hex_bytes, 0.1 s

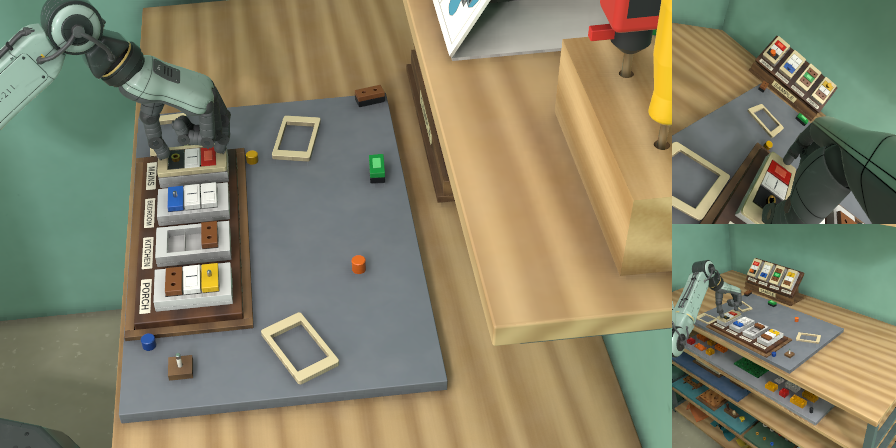R -258 986 1245, 0 100 -2, 100 0 9, 41, tips 20 15 149, 19 97 150, 8 52 90, -13 48 80. Camera 1071, -3 68 73, 100 5 0

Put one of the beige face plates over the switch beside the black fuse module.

7FA7FD7FD80280B800A9680081180180D7E38008008007F28008007F2
